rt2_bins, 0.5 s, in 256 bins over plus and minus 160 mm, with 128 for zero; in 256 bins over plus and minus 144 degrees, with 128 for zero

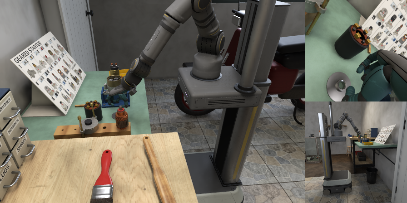R 478 134 866, 0 0 -100, 94 -35 0, 19, tips 14 17 90, 14 61 91, 5 37 63. Base. Camera 406 919 1379, -8 -84 -53, -100 10 0

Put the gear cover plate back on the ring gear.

0 128 128 110 128 128 128 193 128 128 128 128 128 128 128 128 128 128 128 128
